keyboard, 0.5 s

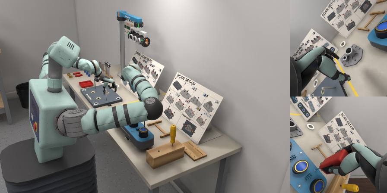R 7 684 1299, -2 100 -3, 79 3 61, 35, tips 15 14 105, 18 62 105, 4 62 105. L -215 776 1580, -1 100 0, -91 0 -42, 40, tips 13 -3 105, 13 -75 105, 6 -37 62. Base. Camera 1746, 1 46 89, 100 -1 0

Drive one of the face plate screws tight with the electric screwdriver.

R> d3 f1 s1 e1 x15 middle 0 1 1 L> x1
